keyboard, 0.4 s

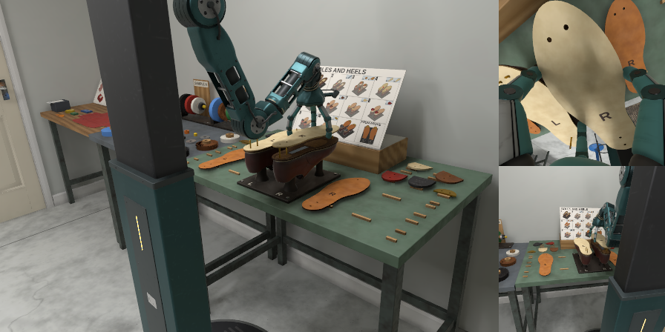R 191 368 1287, -1 100 0, -30 0 -95, 133, tips 0 -75 153, 65 38 152, -64 37 152. Base. Camera 553, -2 35 94, 100 6 0

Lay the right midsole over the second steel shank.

> f2 w1 x15 middle 1 0 0
